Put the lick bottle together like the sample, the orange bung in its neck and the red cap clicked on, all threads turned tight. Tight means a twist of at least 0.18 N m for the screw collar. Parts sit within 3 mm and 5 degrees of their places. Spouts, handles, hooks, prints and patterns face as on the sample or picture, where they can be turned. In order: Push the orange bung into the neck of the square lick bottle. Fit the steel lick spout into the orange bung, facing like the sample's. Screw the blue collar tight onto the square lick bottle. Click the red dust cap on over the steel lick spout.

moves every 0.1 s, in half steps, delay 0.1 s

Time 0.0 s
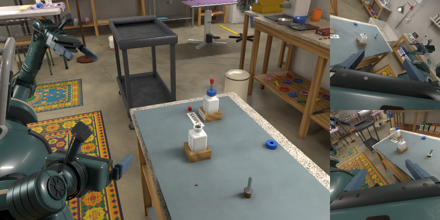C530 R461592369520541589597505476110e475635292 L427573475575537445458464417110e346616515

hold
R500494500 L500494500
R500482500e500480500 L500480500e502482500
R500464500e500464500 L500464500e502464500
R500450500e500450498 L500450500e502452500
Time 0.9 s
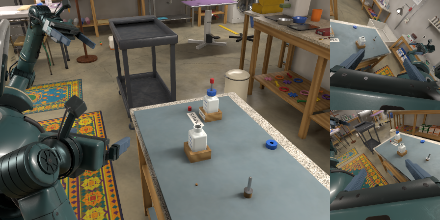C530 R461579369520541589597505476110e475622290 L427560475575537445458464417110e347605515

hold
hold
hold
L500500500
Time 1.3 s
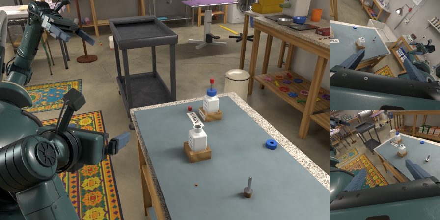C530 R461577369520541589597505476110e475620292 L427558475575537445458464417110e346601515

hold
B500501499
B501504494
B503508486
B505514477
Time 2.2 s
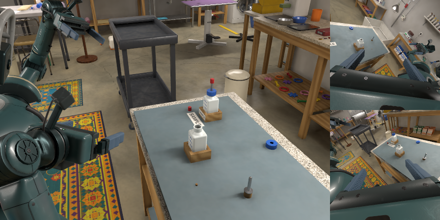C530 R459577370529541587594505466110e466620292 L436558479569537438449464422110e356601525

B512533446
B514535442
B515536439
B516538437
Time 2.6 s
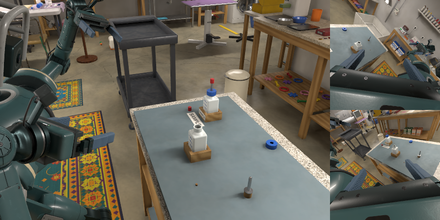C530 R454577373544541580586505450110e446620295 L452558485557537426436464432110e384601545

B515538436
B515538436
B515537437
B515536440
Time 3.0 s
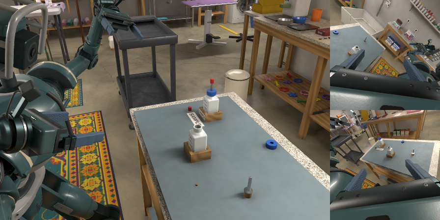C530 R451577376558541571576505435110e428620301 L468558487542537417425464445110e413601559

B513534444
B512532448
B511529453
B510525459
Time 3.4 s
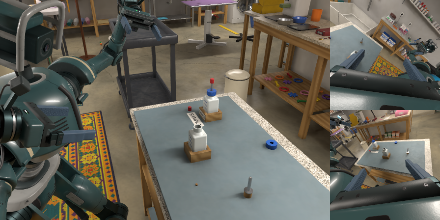C530 R448577380567541562566505425110e417620307 L481558486531537412418464456110e433601565

B508521466
B506516473
B504511481
B502506488
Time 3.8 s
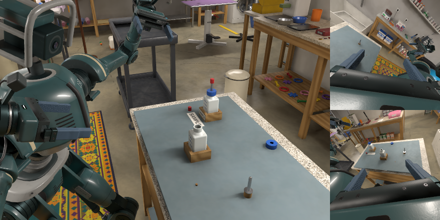C530 R447577382573541555558505419110e408620314 L490558485522537410414463464110e454601568

hold
hold
hold
hold
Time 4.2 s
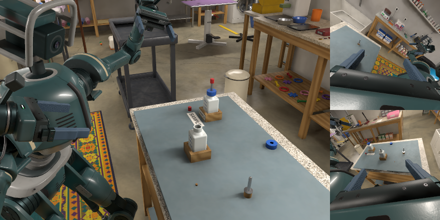C530 R447577382573541555558505419110e407620314 L491558485521537409414464465110e455601568

L509514515502500499460
L517528529505502497460
L529548549507502498460
L538564563509504496460
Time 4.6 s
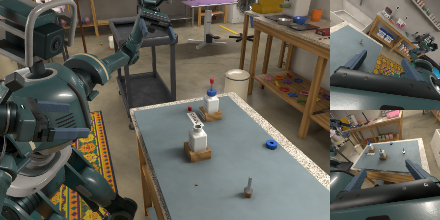C530 R447577382573541555558505419110e407620314 L494563490521539410413466465089e454606568

L545576573513504497463
L546578578514504495500
L544578577514504495500
L546580578516504496500e489534495
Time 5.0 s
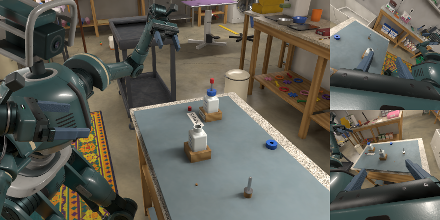C530 R447577382573541555558505419110e407620314 L502577503519544413411471465058e457617564

L547580576516504496500e470512511
L545580573516504496500e462498519
L546582571516504494500e466492518
L547586566516506494500e476492513
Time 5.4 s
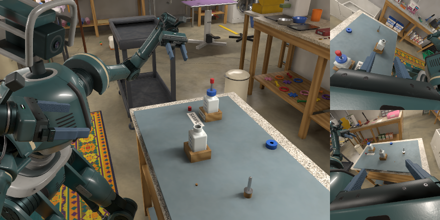C530 R447577382573541555558505419110e407620314 L513595521519553417408479466052e451621566

L549590560514506493500e480484514
L548592555514504495500e487484511
L547594549516504496500e499490504
L551596544516504494500e509494498
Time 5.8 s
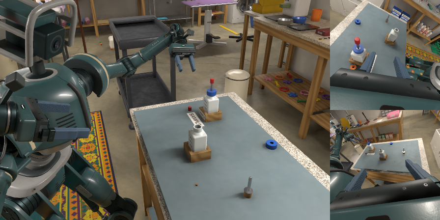C530 R447577382573541555558505419110e407620314 L523614532518560422407485467052e448619568

L550598538514506493500e516498494
L549600533514506493500e523504489
L549602527514506493500e532518481
L550604521514504493500
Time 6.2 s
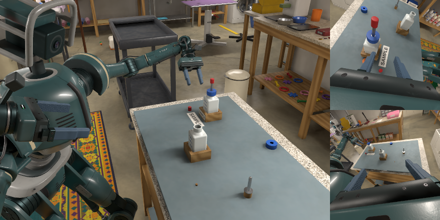C530 R447577382573541555558505419110e407620314 L534634540518567428405493470052e453620566

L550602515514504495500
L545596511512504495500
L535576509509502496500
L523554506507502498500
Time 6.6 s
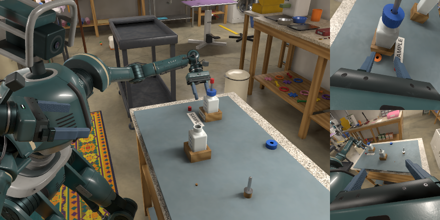C530 R447577382573541555558505419110e407619314 L543654542518571432404499472052e461625559

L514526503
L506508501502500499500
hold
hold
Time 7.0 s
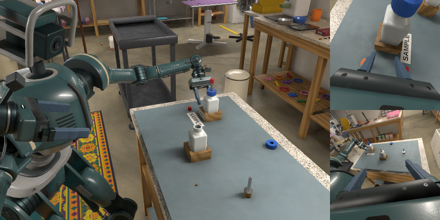C530 R447577382573541555558505419110e407619314 L545657543519573434404500473052e463626558

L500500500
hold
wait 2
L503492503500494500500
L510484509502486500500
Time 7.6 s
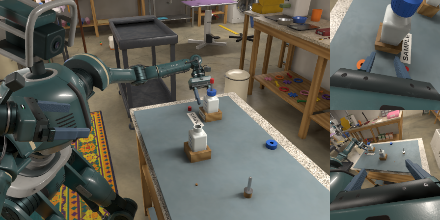C530 R447577382573541555558505419110e407619314 L545657543519573434404500473052e463626558

L516478517502478500500
L523478522502470500500
L528486530503464503500
L529496532504464501500
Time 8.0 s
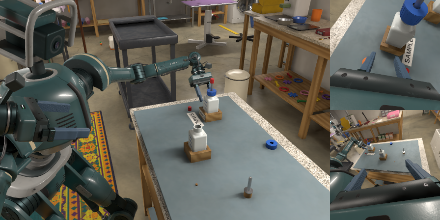C530 R447577382573541555558505419110e407619314 L549653547530574439410500456052e460624560

L531508533504464501500
L529516532504466501500
L525518525502474500500
L518516519502482500500
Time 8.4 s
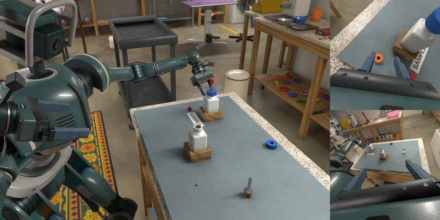C530 R447577382573541555558505419110e407620314 L555654553542575450424500435052e459624561

L510510509500490500500
hold
hold
hold
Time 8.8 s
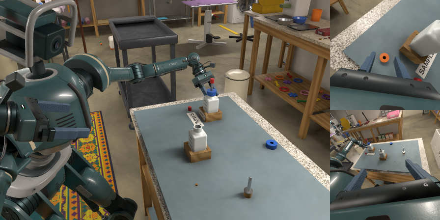C530 R447577382573541555558505419110e407619314 L557656555546575453428500431052e459624561

hold
L506512493500500500489
L510524486
L510532486
L506530493
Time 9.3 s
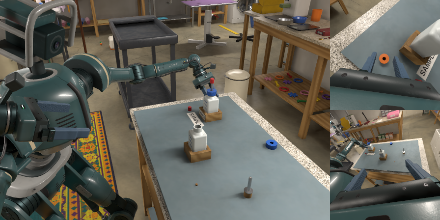C530 R447577382573541555558505419110e407619314 L558659553546575452428500431041e461626559

L503520497
hold
hold
L500500502500500500477
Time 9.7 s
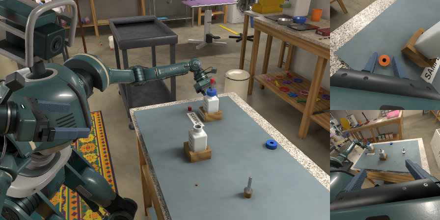C530 R447577382573541555558505419110e407619314 L559663552546575452428500431041e461627558

hold
hold
hold
hold
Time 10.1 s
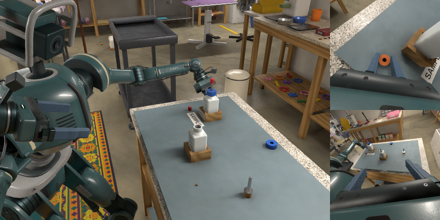C530 R447577382573541555558505419110e407619314 L558663553546575452428500431030e461627558

hold
R517492506500502502460 L500482498
R536484511499504504460 L501460496e504492501
R560478517497508503460e511440490 L504434493502500500500
R577478522497510505460e553440501 L508420485501502502500
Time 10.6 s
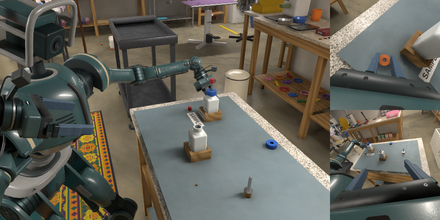C530 R452575384573543553556506417095e406612313 L559657552546575453428500431030e461625559

R594490528496512507460e570444509 L514406479503502503500
R604508528496512509460e572460518 L516400471503502503500
R605528525496514509460 L515394467503502503500
R604544522496514509467 L515394465501502502500
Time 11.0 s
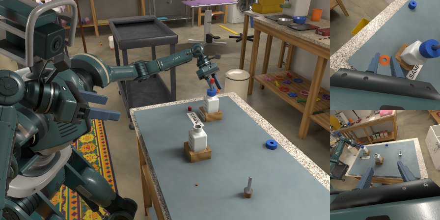C530 R471575389574549545549506413059e421604316 L561638547544577454427500431030e468618557

R598560521496514509500 L514398462501502502500
R592570519496514509500 L511400457503502503500
R587578516496512507500 L500406444505504503500
R583582515496512507500 L489418431505504503500
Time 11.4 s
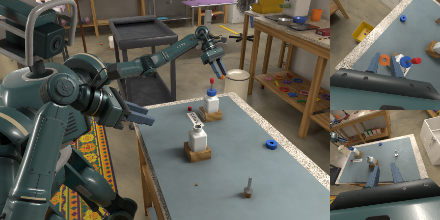C530 R488585393575555538541506409031e429606320 L563619541542579455426500432030e475611553

R579586514496512507500 L476440417503502503500
R579586514494512507500 L463462408503502505500e509510488
R579586514494512507500 L454488406503504505500
R579586514496512509500 L450506405503504503500
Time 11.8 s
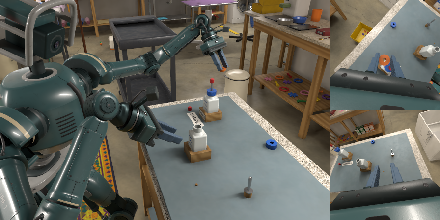C530 R507604396574560529533504406031e438615327 L557605522538582457425501434030e478610549

R579586514496512509500 L445522408e479520517
R577586513496512507500 L443530409501502502500e479514519
R577586513496512507500 L440534411501504504500
R577588513496512507500 L443536409501504504500
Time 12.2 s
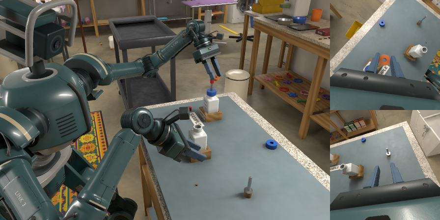C530 R523622399573565520524503403031e444621335 L545610503536584459424501435030e475614552

R579586514496512507500 L443536409501502504500
R577586513496512507500 L442536411503502503500
R575584515496510507500 L442534411503504503500
R571580514496510507500 L442536411
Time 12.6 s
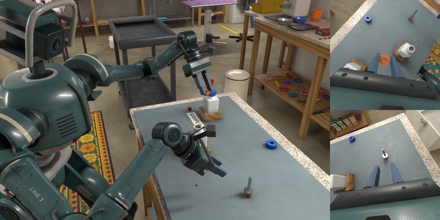C530 R539639402570570513516501401031e451626346 L533618484534586461423501436030e476618549

R557566510497508505500 L444534412501502504500
R541548508499506504500 L447530416501502504500
R524526504500504502500 L457524433501502502500
R510510502 L469518451502502500500
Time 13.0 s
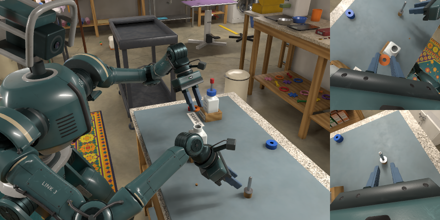C530 R550651404568573508511500401031e455627354 L522625467531587462422500438030e480622542

L482510473
hold
hold
hold
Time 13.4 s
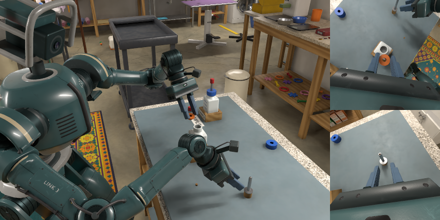C530 R551651404568573507511500401031e456627354 L519627462531587462422501438030e482623540

R500502500
hold
hold
hold
L513510489
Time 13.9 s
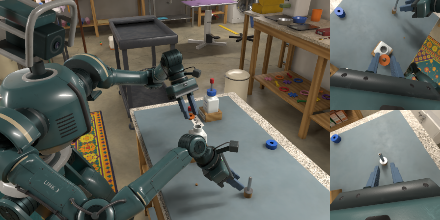C530 R551652404568573507511500401031e455627354 L519627462530587462422500438030e482623540

L524520479
L530524472
L529522476
L518516484500500500500
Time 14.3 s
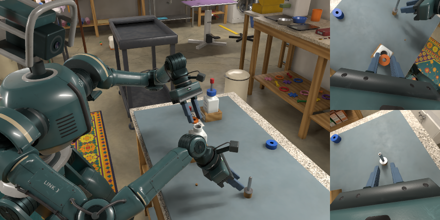C530 R551652404568573507511500401031e455627354 L524630458530588462421500438030e484625536

L506510493
L500504498e500508494
L502500499
R500500500 L503500497498500500500
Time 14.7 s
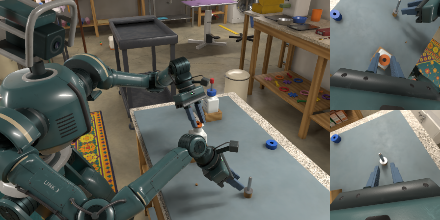C530 R550652404568573507511500401031e456627354 L525632456530587462421500438030e484626535

L503500495497500497500
L503500497490500491500
L502502500485500488500
L501504502481500485500
